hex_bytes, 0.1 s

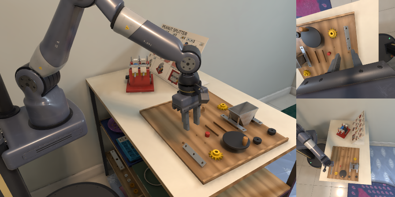R 129 452 592, 10 99 -4, -82 6 -57, 35. Base. Camera 1423, -2 51 86, 100 3 0

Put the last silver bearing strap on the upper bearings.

8C38348F27FA80286EAED800800800
